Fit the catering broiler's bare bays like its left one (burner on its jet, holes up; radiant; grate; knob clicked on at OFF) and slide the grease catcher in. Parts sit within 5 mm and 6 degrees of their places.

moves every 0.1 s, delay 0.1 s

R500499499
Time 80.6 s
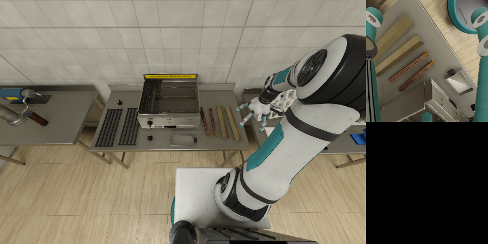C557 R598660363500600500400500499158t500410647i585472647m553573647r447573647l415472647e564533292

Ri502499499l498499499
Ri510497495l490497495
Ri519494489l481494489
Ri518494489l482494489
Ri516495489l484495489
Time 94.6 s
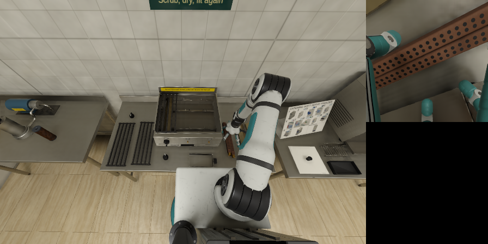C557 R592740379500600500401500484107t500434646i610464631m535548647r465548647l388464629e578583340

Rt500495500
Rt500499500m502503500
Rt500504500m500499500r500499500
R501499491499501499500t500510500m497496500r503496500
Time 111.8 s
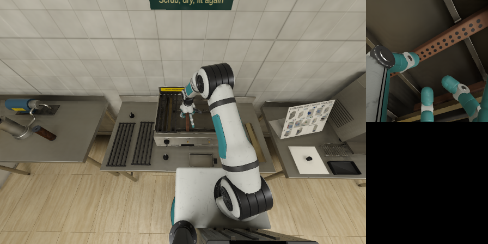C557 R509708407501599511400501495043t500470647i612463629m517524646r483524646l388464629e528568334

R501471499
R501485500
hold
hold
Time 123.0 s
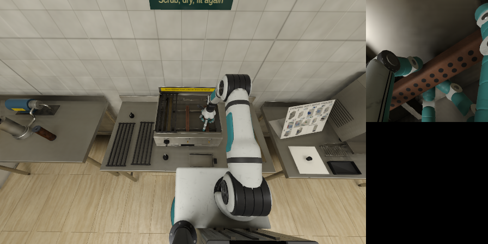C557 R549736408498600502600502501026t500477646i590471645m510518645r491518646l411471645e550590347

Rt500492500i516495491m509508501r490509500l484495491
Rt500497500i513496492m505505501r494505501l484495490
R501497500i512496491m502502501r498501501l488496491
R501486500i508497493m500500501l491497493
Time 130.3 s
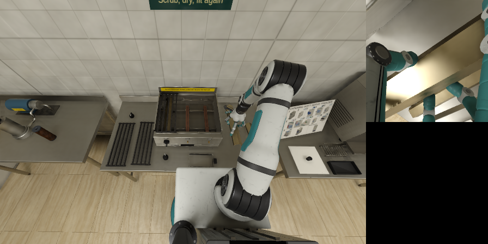C557 R589709390500600500600500501056t500468645i597466641m519532645r481533645l405466642e571564332

R453460516m498465485r502465485
R449467517
R445474518
R442483519t500535477m499464485r501464485
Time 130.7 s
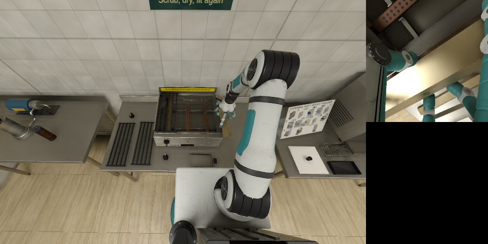C557 R566695397500600500600500501056t500468645i597465641m519532645r481532645l405466642e558557329

R441491520
R441500520m500464485r499464485
R442507520
R443512519t500536476m501464485r498464485
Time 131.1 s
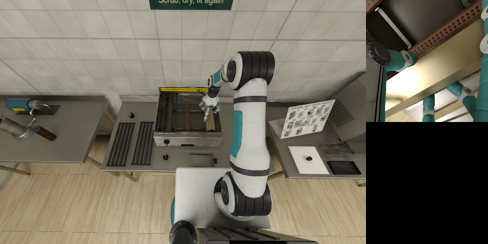C557 R540695406501600500600499501056t500467645i597465641m519532645r480532645l405465642e545562332

R443514519
R444516518t500536477m503464485r497464486
R449518517
R466521511
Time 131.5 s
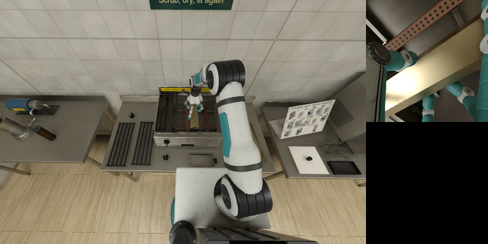C557 R515703414501600500600499501056t500467645i597465641m520532645r480532645l405465642e532574338

R485522505
R497513501
R501503499
hold
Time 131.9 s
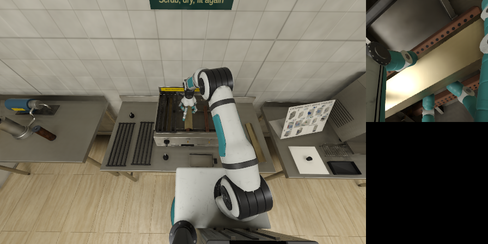C557 R510710415500600500600500501056t500467645i597465641m520531645r480532645l405465642e530580340

hold
R501507500501501500500
R500517500501502499500
R500522499
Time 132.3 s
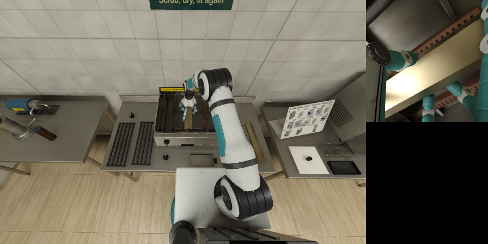C557 R510714415501600501600499499056t500467645i597465641m520531645r480532645l405465642e529583342

R501520499
R501517499
R501514499
R501511499
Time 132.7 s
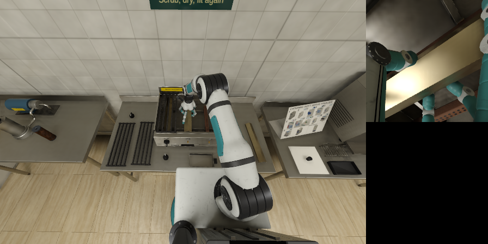C557 R510723415501600501600499499056t500467645i597465641m520531645r480532645l405465642e528589344

R501509499t500528485i497504502m500472490r499472490l503504502
Rt500510496i499502501m498492498r502492498l501501501
Rt500499500i500501500m501500500r499500500l499500500
Rm501500500r499500500l500501500
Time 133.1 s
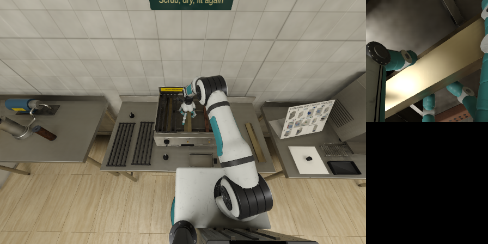C557 R510725416501600501600499499058t500465645i597464640m519533646r481533645l405464642e528591345

Ri500501500m502500500r498500500l500501500
Rt500500499m502500500
Rt500498500m503501500r497501500
Rt500491500i503501499m506504500r494504500l495501497
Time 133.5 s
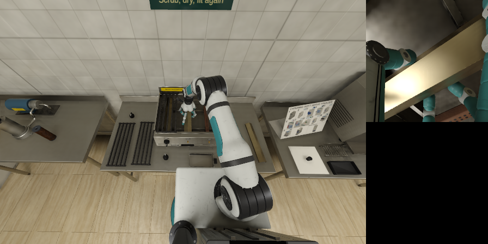C557 R510725416501600501600499499062t500464645i598464640m521534646r479535646l405464641e528591345

Rt500489501i507502496m507505500r492505500l489501493
Rt500493502i511501492m505503501r494504501l487501492
R501496499t500497501i513501491m502500501r498500501l487500491
R501483499i512500491l490498492
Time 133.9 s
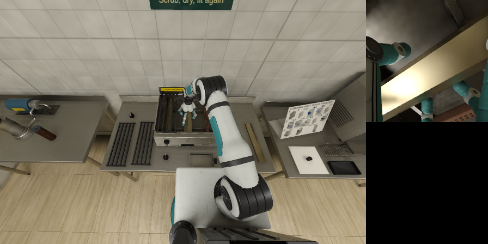C557 R510725415501600501600499499078t500454647i608465633m528538647r472539646l392465633e528591344

R501468499i506499495m499499500r501498500l495498495
R501453499i500499499l498499498
R501444498
R501451499i501498499
